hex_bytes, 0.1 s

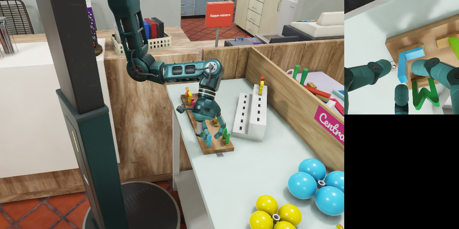R 135 602 743, 18 98 -6, 64 -7 76, 30, tips 0 -24 152, 20 11 152, -20 12 152. Base. Camera 677, 0 56 83, 100 1 0

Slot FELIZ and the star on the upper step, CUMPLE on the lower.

800800800800800800D0F80081C7FD7DE7F380581F7EF800800800800
